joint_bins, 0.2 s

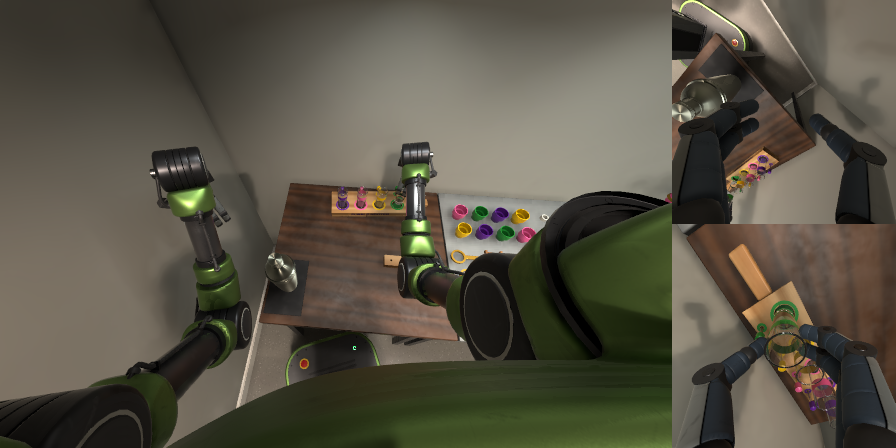R joints 19 18 92 -14 -72 -159, 596 -422 143, 0 0 -100, -77 64 0, 32, tips 0 -25 145, 12 25 146, -12 24 146. L joints -8 19 125 -22 -107 -160, 536 199 322, 0 0 -100, 90 43 0, 56, tips 0 37 146, 12 -35 146, -12 -35 146. Torso joints 716. Base. Head -15 60. Camera 99 -19 884, 48 -13 -87, -27 -96 0

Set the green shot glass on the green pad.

127 127 121 127 135 131 35 128 128 128 128 128 128 128 128 128 128 128 128 128 128 128 113 128 128 128 128 128 128 128 128 128 128 128 128 128 128 128
